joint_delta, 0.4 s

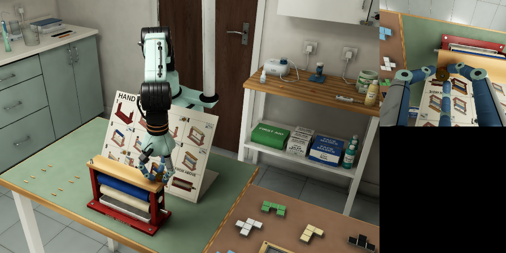R joints -33 52 46 -3 77 144, 559 364 179, 0 1 -100, -36 -93 -1, 31, tips 0 -24 146, 22 6 144, -15 19 145. Torso joints 301. Base. Camera 1246 833 816, -76 -41 -50, -48 88 1

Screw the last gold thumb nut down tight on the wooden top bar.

R500496473505532507510t500495501i503508503m491496501 B500500500
